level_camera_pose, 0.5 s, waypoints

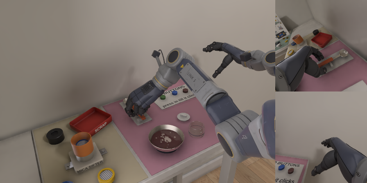R 261 422 855, -63 67 40, -15 -61 78, 96, tips 15 -12 123, 21 106 124, 4 106 125, -13 107 122, -28 104 102. L -34 506 676, -16 96 23, 91 5 41, 32, tips 15 -23 125, 24 -70 125, 6 -71 125, -10 -40 66, -21 -39 59. Base. Camera 1358, -4 53 85, 100 7 0
R565605464437567540485439578096t500500500i500500500m500500500r500500500l500500500 L492627419484596523591505541032t500500500i500500500m500500500r500500500l500500500 B500500500

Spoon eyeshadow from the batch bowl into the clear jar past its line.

L491627419495599509589500545033r500500499
